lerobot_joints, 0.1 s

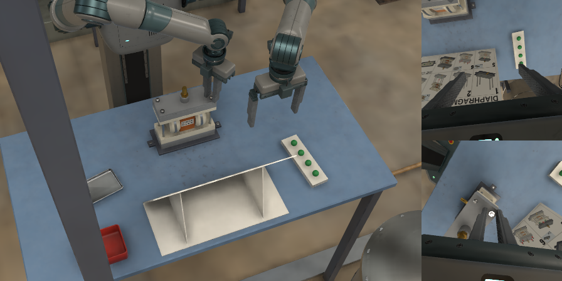R joints 134 -2 -117 98 -45 64 139, 484 103 1081, 0 0 -100, 88 48 0, 22. L joints 122 23 -109 66 118 -98 39, 700 197 1191, 0 0 -100, 0 100 0, 128. Torso joints 671. Base. Camera 1532 -394 2420, -53 26 -81, 39 92 3
{"right_j1.pos": 133.9, "right_j2.pos": -1.7, "right_j3.pos": -117.4, "right_j4.pos": 98.3, "right_j5.pos": -45.1, "right_j6.pos": 63.5, "right_j7.pos": 139.2, "right_grip.pos": 17, "left_j1.pos": 122.0, "left_j2.pos": 23.5, "left_j3.pos": -108.8, "left_j4.pos": 65.5, "left_j5.pos": 118.4, "left_j6.pos": -97.6, "left_j7.pos": 39.2, "left_grip.pos": 100, "t1.pos": 671.2, "forward.pos": 0.0, "left.pos": 0.0, "turn_left.pos": 0.0}

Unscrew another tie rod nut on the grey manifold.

{"right_j1.pos": 134.1, "right_j2.pos": -1.8, "right_j3.pos": -117.7, "right_j4.pos": 98.3, "right_j5.pos": -44.8, "right_j6.pos": 63.4, "right_j7.pos": 140.4, "right_grip.pos": 5, "left_j1.pos": 122.0, "left_j2.pos": 23.5, "left_j3.pos": -108.8, "left_j4.pos": 65.5, "left_j5.pos": 118.4, "left_j6.pos": -97.6, "left_j7.pos": 39.2, "left_grip.pos": 100, "t1.pos": 671.2, "forward.pos": -0.1, "left.pos": -0.2, "turn_left.pos": 0.0}
